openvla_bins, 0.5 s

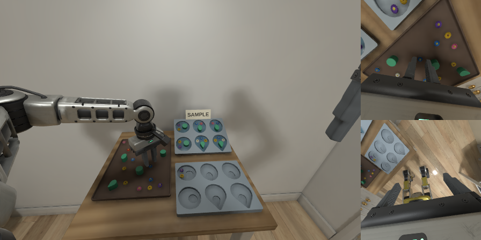R 258 26 152, 0 87 49, 90 22 -39, 110. L -114 155 514, 0 87 49, -74 33 -59, 23. Base. Camera 431, 0 -87 -49

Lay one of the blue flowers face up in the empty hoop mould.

128 128 128 128 128 128 255 128 141 135 128 128 128 53 128 128 128
